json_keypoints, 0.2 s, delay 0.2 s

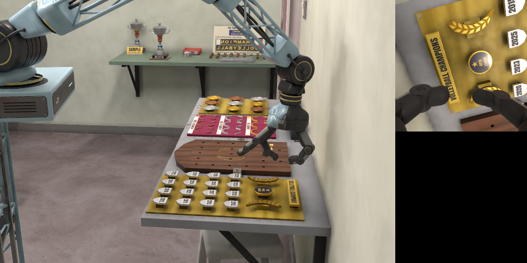R 809 -42 116, -7 2 -100, -88 47 7, 30, tips 0 -28 158, 30 122 159, 0 25 160, -30 122 159. Base. Camera 469 -1408 651, 6 95 -30, 100 -7 0
{"arm": {"points": [817.0, -44.1, 235.7, 831.1, -53.4, 114.3, 787.1, -29.9, 117.7], "thumb": [0.0, -27.9, 158.1], "index": [30.3, 122.2, 159.3], "middle": [0.0, 25.4, 159.7], "ring": [-30.3, 122.2, 159.3]}, "base": [0.0, 0.0, 0.000]}

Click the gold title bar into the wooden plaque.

{"arm": {"points": [830.7, -47.5, 199.7, 846.0, -53.4, 78.2, 799.2, -37.4, 81.7], "thumb": [0.0, -27.6, 158.0], "index": [30.3, 125.5, 156.0], "middle": [0.0, 25.1, 159.9], "ring": [-30.3, 125.5, 156.1]}, "base": [0.2, 0.0, 0.000]}
